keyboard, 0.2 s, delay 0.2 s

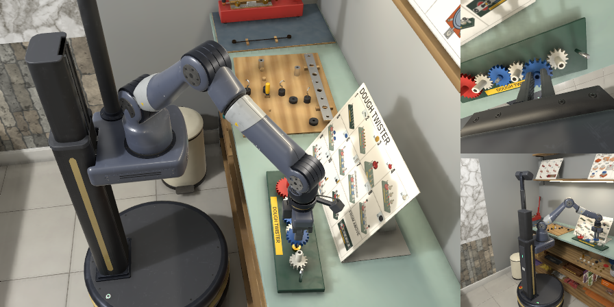R 152 1065 768, 0 100 0, -1 0 -100, 15. Base. Camera 1162, -1 71 70, 100 2 0

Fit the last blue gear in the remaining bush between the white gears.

> f3 w1 x5
